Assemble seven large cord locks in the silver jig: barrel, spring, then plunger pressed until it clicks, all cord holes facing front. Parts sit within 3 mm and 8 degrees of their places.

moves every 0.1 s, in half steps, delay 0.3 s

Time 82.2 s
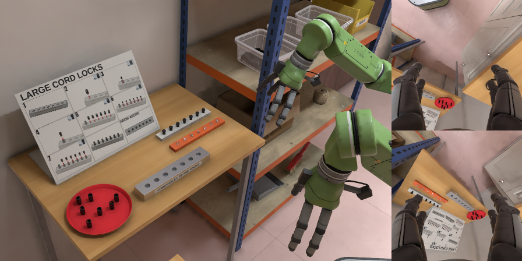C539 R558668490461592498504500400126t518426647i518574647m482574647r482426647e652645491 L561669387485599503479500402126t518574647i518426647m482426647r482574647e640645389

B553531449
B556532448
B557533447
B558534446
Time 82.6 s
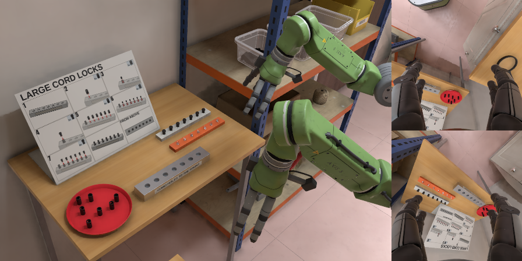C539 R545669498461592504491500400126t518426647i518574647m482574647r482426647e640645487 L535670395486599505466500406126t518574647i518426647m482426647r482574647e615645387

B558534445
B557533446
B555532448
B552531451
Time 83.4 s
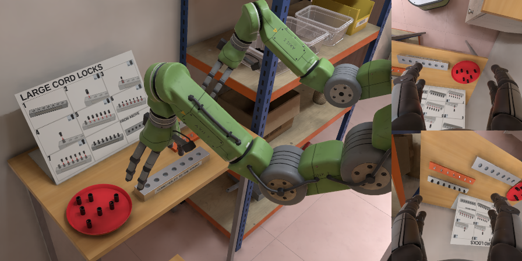C539 R520669522464592515461500408126t518426647i518574647m482574647r482426647e607645483 L479670426489599509439500421126t518574647i518426647m482426647r482574647e553646395

B529518472
B523514477
B516510484
B510506491
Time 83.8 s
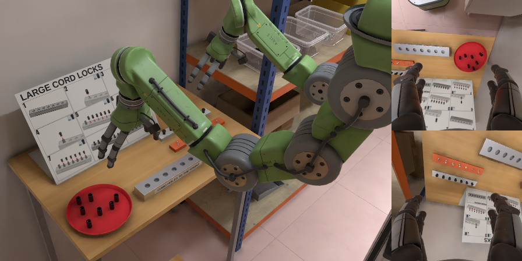C539 R513669532466592519452500412126t518426647i518574647m482574647r482426647e595645484 L462670442490599510431500428126t518574647i518426647m482426647r482574647e531646403

hold
hold
hold
hold
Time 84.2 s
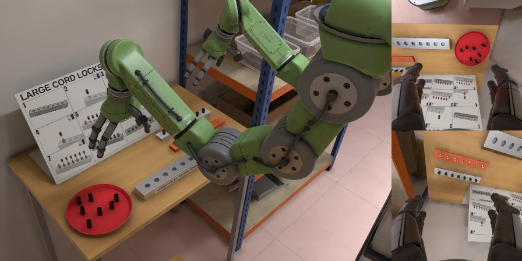C539 R511669536467592520448500414126t518426647i518574647m482574647r482426647e590645485 L457670448490599511428500430126t518574647i518426647m482426647r482574647e522646408

hold
hold
hold
hold
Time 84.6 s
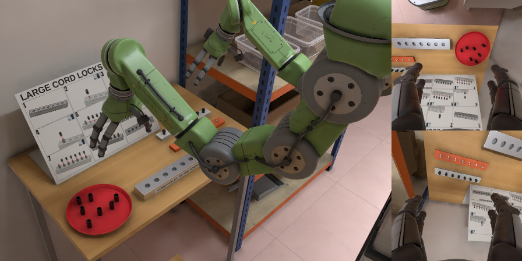C539 R511668536467592520448500414126t518426647i518574647m482574647r482426647e590645485 L457669448490599511428500430126t518574647i518426647m482426647r482574647e522646408

R504498498
hold
hold
E511512
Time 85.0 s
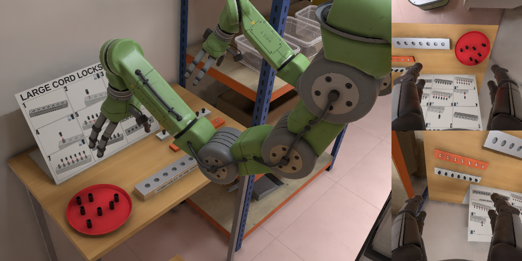C539 R511669536467592520448500414126t518426647i518574647m482574647r482426647e590645485 L457670448490599511428500430126t518574647i518426647m482426647r482574647e522646408

E535538
E562568
E580588
E579586
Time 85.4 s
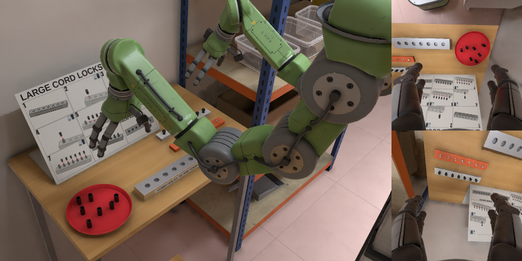C539 R511669536467592520448500414126t518426647i518574647m482574647r482426647e590645485 L457670448490599511428500430126t518574647i518426647m482426647r482574647e522646408

E557563
hold
hold
hold
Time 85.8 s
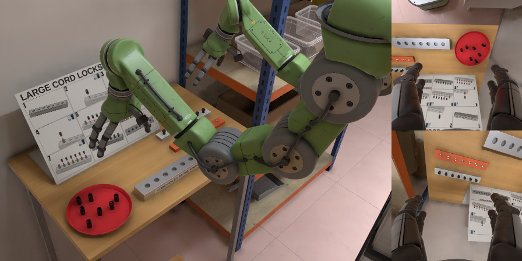C539 R511669536467592520448500414126t518426647i518574647m482574647r482426647e590645485 L457670448490599511428500430126t518574647i518426647m482426647r482574647e522646408

hold
hold
hold
hold
R502502499 L502502499
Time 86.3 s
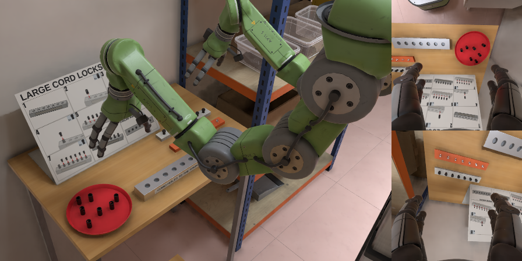C539 R511669536467592520448500414126t518426647i518574647m482574647r482426647e590645485 L457670448490599511428500430126t518574647i518426647m482426647r482574647e522646408

R502514499e497514502 L502514499e498516501
R502528499e497530502 L502528499e498530501
R502540499e498540501 L503540498e498540501
R502548499e500544500 L502548499e500546500
R502554499e500548500 L502552499e500550500
R502550499e500548500 L502550499e498550501
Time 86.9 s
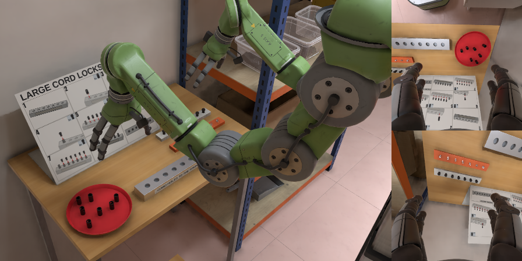C539 R511672536467592520448500414126t518426647i518574647m482574647r482426647e590648485 L457673448490599511428500430126t518574647i518426647m482426647r482574647e522649408

R502544499e498546501 L502544499e498546501
R503542498e498544501 L503542498e498544501
R502540499e497544502 L503540498e498544501
R502544499e498546501 L503544498e498546501
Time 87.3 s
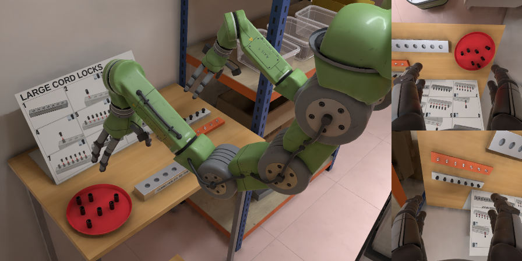C539 R511683536467592520448500414126t518426647i518574647m482574647r482426647e590658485 L457684448490599511428500430126t518574647i518426647m482426647r482574647e522659408

R502544499e497546502 L502544499e497546502
R502544499e498546501 L502544499e497544502
R502544499e498546501 L502544499e498546501
R502544499e498544501 L502542499e498544501
